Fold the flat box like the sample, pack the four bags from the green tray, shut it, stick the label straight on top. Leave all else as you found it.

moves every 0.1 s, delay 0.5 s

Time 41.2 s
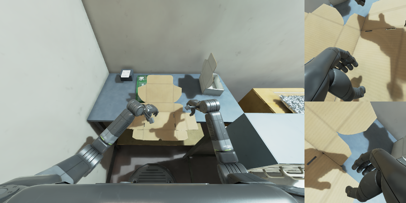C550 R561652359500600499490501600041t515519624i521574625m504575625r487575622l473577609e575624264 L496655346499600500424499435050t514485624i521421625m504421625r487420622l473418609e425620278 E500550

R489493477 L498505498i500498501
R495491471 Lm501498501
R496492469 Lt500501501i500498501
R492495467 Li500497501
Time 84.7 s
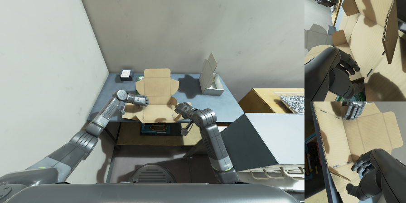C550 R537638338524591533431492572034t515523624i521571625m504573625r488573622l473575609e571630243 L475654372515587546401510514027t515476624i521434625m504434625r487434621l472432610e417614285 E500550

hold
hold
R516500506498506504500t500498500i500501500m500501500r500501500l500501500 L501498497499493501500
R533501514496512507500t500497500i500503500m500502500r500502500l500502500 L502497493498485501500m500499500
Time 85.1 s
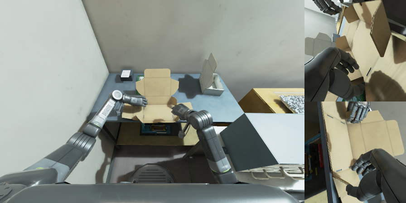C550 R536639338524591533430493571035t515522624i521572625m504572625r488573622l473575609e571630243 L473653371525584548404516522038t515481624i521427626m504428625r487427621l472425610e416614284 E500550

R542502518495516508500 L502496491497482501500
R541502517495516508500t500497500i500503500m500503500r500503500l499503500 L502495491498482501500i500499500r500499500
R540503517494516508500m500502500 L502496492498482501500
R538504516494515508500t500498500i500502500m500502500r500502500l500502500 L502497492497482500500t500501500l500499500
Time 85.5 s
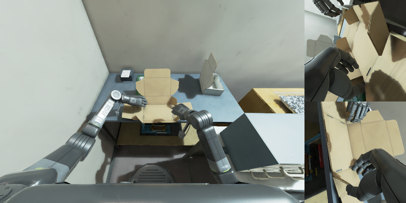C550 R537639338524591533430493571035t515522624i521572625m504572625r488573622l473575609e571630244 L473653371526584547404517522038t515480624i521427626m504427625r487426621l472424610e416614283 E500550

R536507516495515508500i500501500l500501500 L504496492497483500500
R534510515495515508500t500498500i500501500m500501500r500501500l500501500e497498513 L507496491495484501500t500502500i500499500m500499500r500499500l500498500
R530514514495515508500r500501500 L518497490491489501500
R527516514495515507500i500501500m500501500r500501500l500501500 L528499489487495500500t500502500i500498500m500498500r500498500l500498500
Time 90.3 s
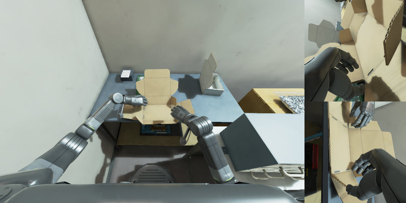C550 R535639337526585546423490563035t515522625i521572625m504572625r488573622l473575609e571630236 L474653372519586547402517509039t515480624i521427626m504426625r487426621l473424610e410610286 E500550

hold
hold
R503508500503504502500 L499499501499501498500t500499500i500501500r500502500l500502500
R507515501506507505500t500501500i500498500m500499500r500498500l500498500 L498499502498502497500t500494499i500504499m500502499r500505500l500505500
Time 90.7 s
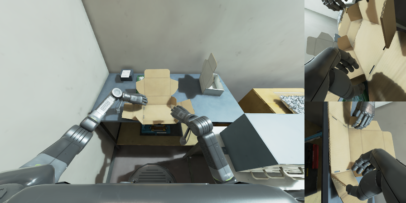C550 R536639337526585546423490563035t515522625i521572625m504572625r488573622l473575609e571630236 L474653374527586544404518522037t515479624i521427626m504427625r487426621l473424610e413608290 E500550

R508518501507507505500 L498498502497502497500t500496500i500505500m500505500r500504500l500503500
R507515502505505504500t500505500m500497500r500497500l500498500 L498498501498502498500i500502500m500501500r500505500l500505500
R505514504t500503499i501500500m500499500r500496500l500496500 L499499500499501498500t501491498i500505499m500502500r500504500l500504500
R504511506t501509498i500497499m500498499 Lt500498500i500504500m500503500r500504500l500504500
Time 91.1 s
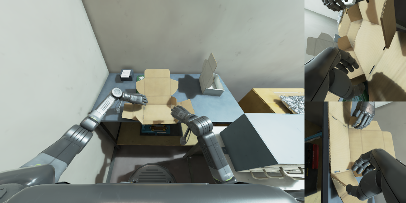C550 R536640337526585546424488564035t515522625i521572625m504572625r488573622l473575609e571630235 L474653375528586543405520523037t515479624i521427626m504427625r487427621l473425610e414608290 E500550

R502506505501500500500t500501500i500499500m500498500l500498500 Lt500498500i500504500m500504500
Rt500501500m500499500l500499500 L500499500t499501501m500504500
R500500499t500507499i500497500m500498500 Lt500493499i500503499m500501500
Rt500501500i500499500m500498500r500498500l500498500 Lt500501500i500501500m500501500r500502500l500503500
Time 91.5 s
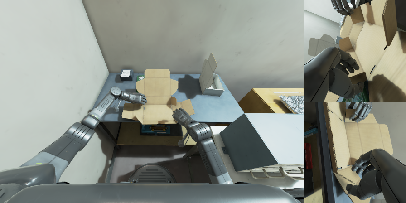C550 R539647338524583550430479568029t515526625i521570625m504570625r488569622l473572609e569630228 L473652375532586540406524525028t515473624i521432625m504430625r487433621l472431610e415606293 E500550

Rt500502500i500496500m500496500r500495500l500495500 Lt500498501i500503501m500504501r500504500l500506500
Rt500501501m500496500r500495500 Li500502501m500504500r500504500l500506500
Ri500496500m500496500r500495500l500495500 Lt500497501i500505500m500505500r500504500l500506499
Rt500503500i500496500m500496500r500495500l500495500 Lt500495500i500506500m500506500r500504500l500506499
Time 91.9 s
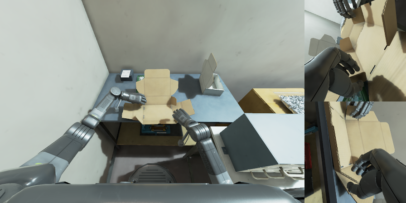C550 R539649340524583551430479568024t515530624i521568625m504568625r488567622l473570609e569630228 L473653375533586540406524525020t515470624i521436625m504434625r487435621l472432610e415606292 E500550

Rt500504500i500496500m500496500r500495500l500495500 Lt500495500i500506500m500505500r500504500l500506500
Ri500496500m500495500r500495500l500495500 Lt500494500i500506500m500505500r500505500
Rt500504500i500496500m500495500r500495500l500495500 Lt500495500i500506500m500506500r500505500l500504500
Rt500504500i500496500m500495500r500495500l500495500 Lt500494500i500505500m500505500r500505500
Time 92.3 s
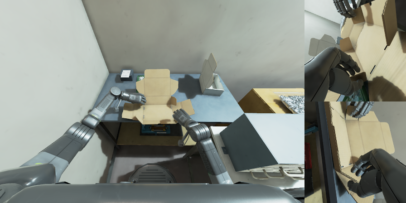C550 R539649340524583551430479568016t515533624i521564625m504563625r488562622l473564609e569630228 L473653375533586540406524525015t515468625i521439626m504438625r487439621l472439609e415606292 E500550

Rt500504500i500496500m500495500r500495500l500495500 Lt500497499i500503499m500501499r500506500l500504500
Rt500499500i500496500m500495500r500499500 Lt501488495i499506497m500501498r500506500
Ri500496500m500495500 Lt502478491i499510495m500504497r501503499
Ri500495500m500500499r500501499 Lt503472487i499510494m500505497r501504498
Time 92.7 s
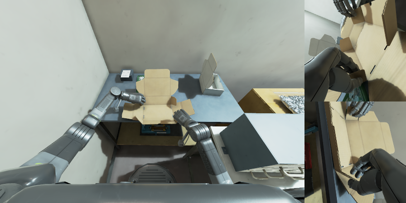C550 R539649340524583551430479568008t515536624i521559625m504558625r488556622l473558609e569630228 L473653375533586540406524525002t515463625i521446626m504445626r487445621l472445609e415606292 E500550

Rt500504499i500499500m500499499r500499500l500498500 Ll501502499
Rt501515496i500496498m500498499r500498499l500497500 Lt503472488i499512494m501505498
Rt502523492i499492496m500494498 Lt503474489i499514494
Rt503526489i499488494m501492496r501497499 Li500515494m501506498
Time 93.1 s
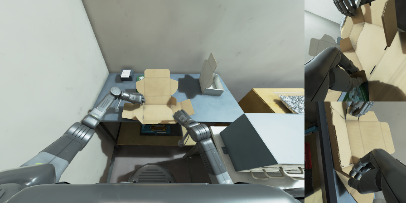C550 R539649340524583551430479568003t515535625i521555625m504553626r487553622l473553609e569630228 L473652375533586540406524525000t515463625i520450625m504448624r487449622l472449610e415606292 E500550

Rm501491495
Ri499487494m501491495l500499500
Rr500498499
hold
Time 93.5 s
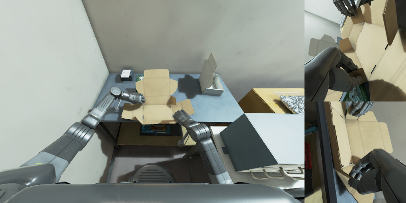C550 R539649340524583551430479568000t515539624i521553625m504553626r487552621l473551609e569630228 L473652375533586540406524525000t515460624i519448625m504448624r487448622l471448609e415606293 E500550

hold
R497498504495496496500e503501517
R495497508489492493500e508500534
R495496510487490491500e511498543
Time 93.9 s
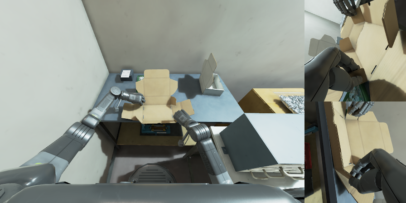C550 R539649340524583551430479568000t515539624i520553625m504552625r488551621l473550609e570630228 L473652376533586540406524525000t516461624i524449626m504448624r487449622l472449609e415606293 E500550

R495496510487489491500e510495543
R494497510487488492500
R494498510487488493500 L500501499501499501500
R494499509488487493500 L502503496505496504500r501505498l502502499
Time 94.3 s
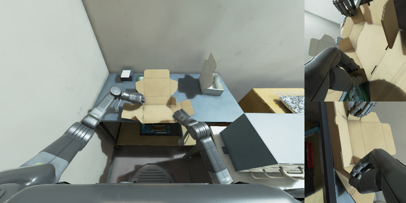C550 R538649341526585546425487565000t515539624i520553624m504552625r488551621l473549609e571630235 L473652376533586540406524525000t516461625i524449625m504448624r487449622l472449609e415606293 E500550

R494499508489487493500 L504505492509492507500
R494500508489487493500i500489496m500491496 L505507489512490508500
R494500508488487494500 L506508489514489507500
R494501509487487495500 L507510490514490506500l501501500
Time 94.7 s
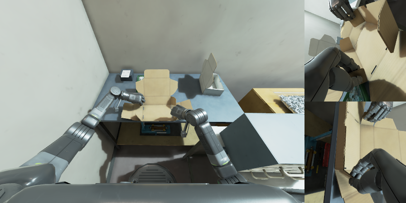C550 R536648345529589535415508552000t515539624i520552624m504552625r488551621l473549609e575627252 L473652375532586541406523525000t516461624i524449625m504448624r487449622l472449609e415606292 E500550

R495502510487487496500 L506511491513490505500
R495503510486488497500 L506512492513490505500
R495503511485489497500 L505512492513491504500
R495505511484491497500 L504512493512493502500
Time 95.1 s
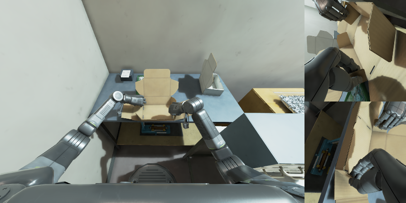C550 R535648348532591526408524532000t515539624i520552625m503552625r488551621l473549609e575623267 L475653373517580558402510515000t516461625i524449625m504449624r488449622l473449609e409612283 E500550

R496505511485493498500 L502511495510495501500
R497504507490496499500 L501510497506497501500
L500509499
Rt503525489r500501500 L499507500500499500500
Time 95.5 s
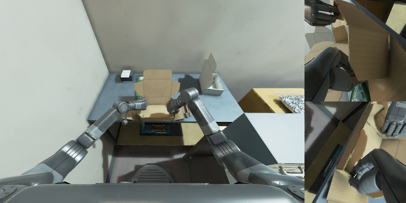C550 R533649351533593515406532512000t515538624i520552625m503552625r488550621l473549609e573618278 L476655371504569573400502504000t516461625i524449625m504449624r488449622l474449609e408617276 E500550

Lt504473488i495515493r501505498l499501500
hold
hold
Lt504473488i493516493
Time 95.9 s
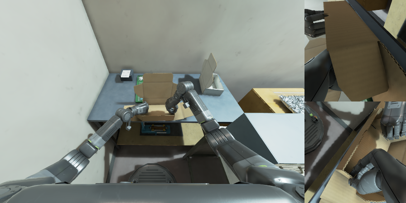C550 R532650354534594502406534498000t515538624i520552625m503551625r488550621l473549609e568611289 L478657369498558581400500498000t516461625i524449625m504449624r488450622l474449609e411622268 E500550

Rt502522491i500491496r500499500
Rt501509497i500496498m501497498 L499506501
R499501501t500499500i500501500m500501500r500501500 L499507501
Rt500499500r500502500l500501500
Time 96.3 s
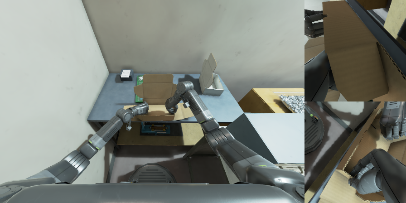C550 R532650354534594502406534498000t515538624i520552625m503551625r488551621l473549609e568611289 L477657369498558582400500497000t516462625i526450625m505449624r488450621l473450609e412622267 E500550

hold
R500500500500500500500t500501499i500501500m500502500r500502500l500502500
R500498500t499500499i500502500r500502500l500502500
R500491500t499494499i500508500m500510500r500509500l500509500
R500483500t499497500i500505501m500505501r500505501 Lt506473488i494516492l500501499
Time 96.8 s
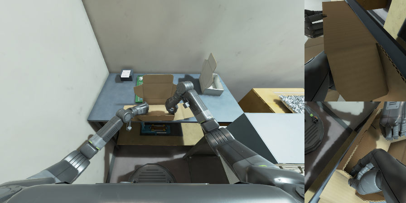C550 R532650354534594502406534498001t516536625i521553625m503552625r488551621l473549609e568611289 L478658369498558582400500497000t516462625i525450626m505449624r488450621l473450609e412622267 E500550

R501479501500502501500t499493500i500507501m500508501r500508501l500509500
R503479502500504502500i500503500m501503500l500507500
R506484503501509504500t500492500i500508500m501508500r500509500l500508500
R509489504502514506500t500500501i500502500m501502500r500502500l499505500
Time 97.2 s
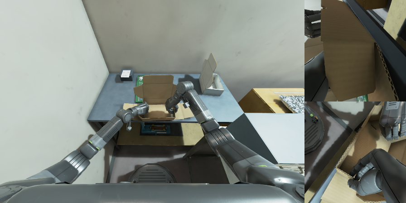C550 R532649353534594502406534498004t516535624i521554625m503554625r488554621l473552609e568611289 L478658369498558582400500497000t516462625i525450626m505449624r488450621l473450609e412622267 E500550

R512494505503517508500t500497500i500507500m500506500r500506500l499508500
R512495505503517508500t500501500i500502500m500502500r500502500l500503500
R512495505503517508500t500494500i500507500m500507500r500507500l500508500e503509488
R512495505503517508500t500499500i500501500m500501500r500501500l500501500
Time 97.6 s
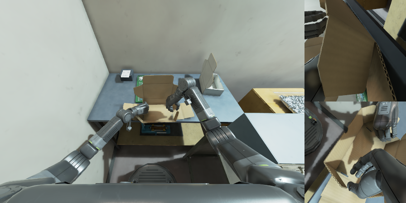C550 R533641354532595501405532502020t515527624i521562625m503562625r488563621l473563609e570610290 L478658369498558582400500497000t516462625i525450625m505449624r488450621l473450609e412622267 E500550

R512496505503517508500t500495500i500506500m500506500r500506500l500506500
R512496505502517507500t501500500i500501500m500501500r500501500l500501500
R511495505502517507500t500496500i500505500m500505500r500505500l500505500
R512495505503518508500t500499500i500501500m500501500r500501500l500501500
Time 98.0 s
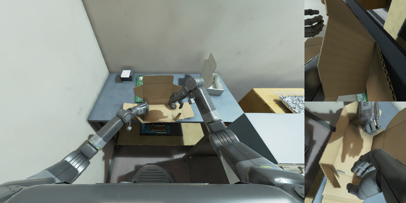C550 R537639356522598498406521525028t515525624i521568625m504568625r488568621l473570609e572613285 L478658369498558582400500497000t516462625i525450626m505449624r488450621l473450609e412622267 E500550

R513497504503518507500t500496500i500504500m500503500r500504500l500503500
R515501503502518505500t500499500i500501500m500501500r500501500l500501500 Lt507472488i494517492r501505497l501500500
R518504503501518502500t500497500i500502500m500502500r500502500l500502500
R520507502501518501500t500499500m500501500
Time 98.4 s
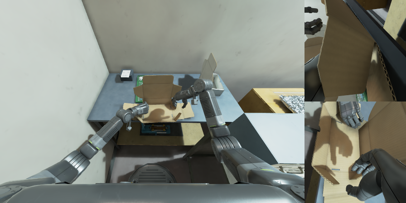C550 R542637358510599498413510549036t515521625i521572625m504573625r488573622l473575609e573616280 L478658369498558582400500497000t516462625i525450626m505449624r488450621l473450609e412622267 E500550

R521508502500519500500t500498500i500501500m500502500l500502500 Li496516493r500504498
R521509502500519500500m500501500r500501500l500501500 L498504501r500503498l499499500
R521509502500519499500i500501500r500501500
R522509502500519499500t500499500m500501500r500501500l500501500e494506490
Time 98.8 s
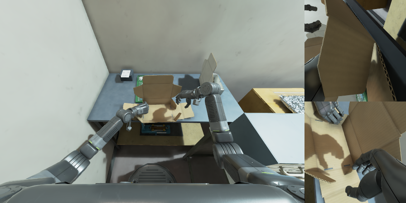C550 R547636359501600500428500570042t515519625i521576626m504575625r488576622l473578609e574619274 L478658369498558582400500497000t516462625i524449626m505449624r488450621l473450609e412622267 E500550

R523509502500519500500r500501500
R524510502500519500500
R532511503500519500500 Li497517492m500506497
R540512504500519499500
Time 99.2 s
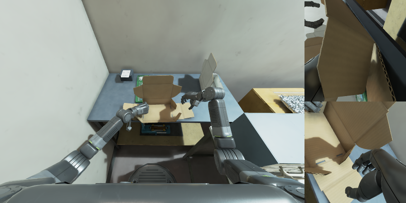C550 R556640360500600500450500586045t515517625i521576626m504577625r488577622l473580609e574622269 L478658369498558582400500498000t516461625i522448626m504449624r488450621l473449609e412622267 E500550

R532509503500513499500
R513503502
R502499501500501500500
hold
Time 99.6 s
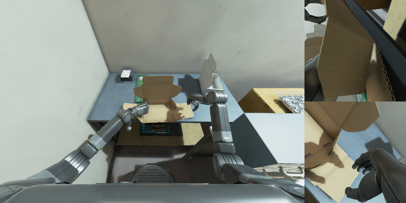C550 R566644361500600500475500597046t515516625i521577626m504578625r488578622l473580609e572624266 L478658369498558581400500498000t516461625i522448626m504449624r488450621l473448609e412622267 E500550

hold
hold
R489496500502493496500m500499500
R480493499504486493500l500499500
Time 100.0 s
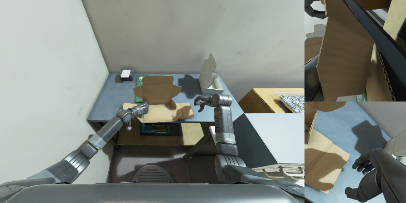C550 R577647362500600500490500600046t515516625i521577626m504578625r488578622l473580609e573624265 L477658369498558581400500498000t516461625i522448626m504449624r488450621l473448609e411622267 E500550

R476491499506483492500
R476491499506483493500t500501500r500499500
R476491498506483493500
R476492498505483492500i500499500
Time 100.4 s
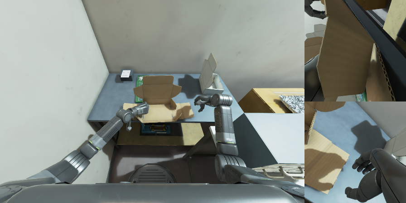C550 R577647362501600500490500599046t515516625i521577626m504578625r488578622l473580609e574624265 L477658369498558581400500498000t516461625i522448626m504449624r488450621l473448609e412622267 E500550

R476491499505483492500
R477491500506484493500t500501500m500499500l500499500
R477493500506484493500
R476495500505483493500
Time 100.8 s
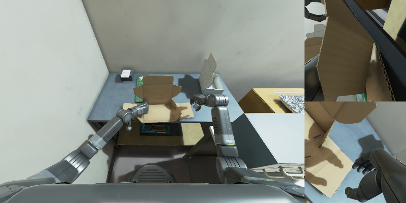C550 R567643361511599510466494594046t515516625i521577626m504577625r488578622l473580609e575624263 L478658369498558581400500498000t516461625i522448626m504449624r488450621l473448609e412622267 E500550

R475497503505483492500
R476499506506483492500e499499505
R475501507506483493500
R475502507506483493500
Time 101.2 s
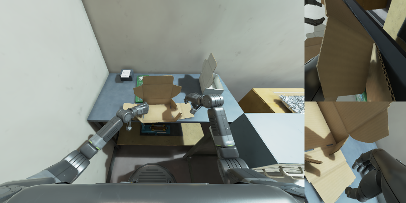C550 R558640361518596522444492583044t515517625i521576626m504577625r488577622l473579609e577624262 L478658369498558581400500498000t516461625i522448626m504449624r488450621l473448609e412622267 E500550

R475503508505484493500
R475503508505483493500
R475503508506483492500
R477503507506484493500
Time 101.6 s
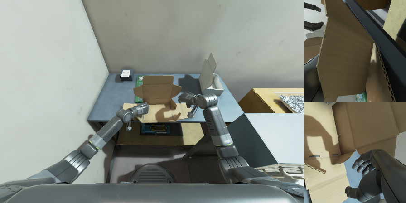C550 R548639363522591534425494565044t515518625i521576626m504576625r488577622l473579609e577623265 L478658369498558581400500498000t516461625i522448626m504449624r488450621l473448609e412622267 E500550

R485502505503490496500
Lm501507497r501503499
hold
hold
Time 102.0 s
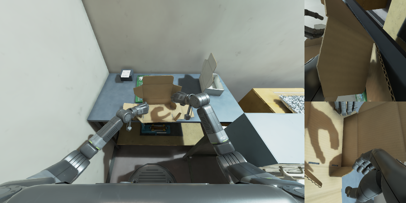C550 R538640367522586547411498545044t515518625i521576626m504576625r488577622l473579609e577621269 L478658369498558581400500498000t516461625i522448626m504449624r488450621l473448609e412622267 E500550

hold
hold
R500500501
hold
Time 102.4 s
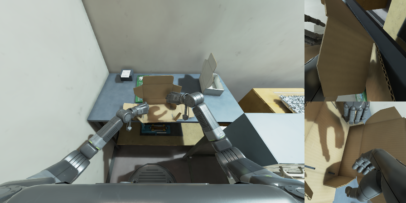C550 R533641368520583552406502534044t515518625i521576626m504576625r488577622l473579609e577620271 L478658369498558581400500498000t516461625i522448626m505449624r488449621l473448609e412622267 E500550

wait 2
R503511505504496499500i500499500r500499500
R506523509507492498500t500501500r500498500l500499500
R507528510508491498500m500499500
R506525509507491499500t500503500i500497500m500497500r500498500l500499500
R502517503505494499500t500504500m500499500r500497500l500497500
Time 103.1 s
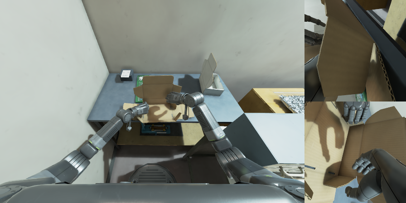C550 R533641369520583552406501534044t515518625i521576626m504576625r488577622l473579609e577620271 L478658369498558582400500498000t516461625i522448626m505449624r488449621l473448609e412622267 E500550

R496508498504498499500t501510498i500495499m500497499r500495500l500494500e497504493
R492503495t501518496i500491498m500495499e494506492 Lt508473488r500502499
R492501494502500500500t501517496i500491498m500494499r500495500l500494500e495505493
R493502494t501516495i500491498m500495499
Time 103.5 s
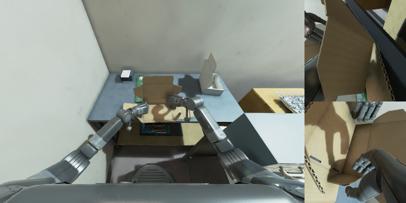C550 R535651373515577562403501523041t515519625i521575626m504575625r488575622l473578609e580620269 L477658369498558582400500498000t516461625i522448626m505449624r488449621l473448609e412622267 E500550

R493501495501500500500t501508498i500496499
R493500496t501505498i500497499 L499503501498500500500
R494499498499501500500t500500501i500500501 L499502501
R495499499498501499500t500502499i500499500 L499501501497500500500
